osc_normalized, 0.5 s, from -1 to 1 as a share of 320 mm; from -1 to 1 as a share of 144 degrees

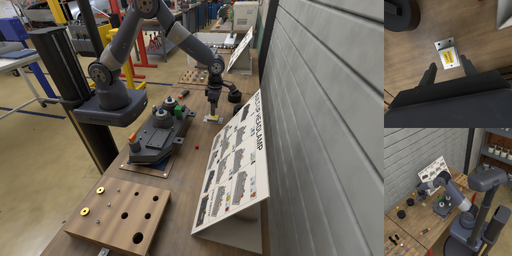R 571 57 926, 1 0 -100, -5 -100 0, 60. Base. Camera 649 -701 1417, -20 76 -63, 97 23 -3

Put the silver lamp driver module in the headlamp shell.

[-0.007, -0.001, -0.110, 0.001, 0.005, 0.000, -0.10, 0.000, 0.000, 0.000]
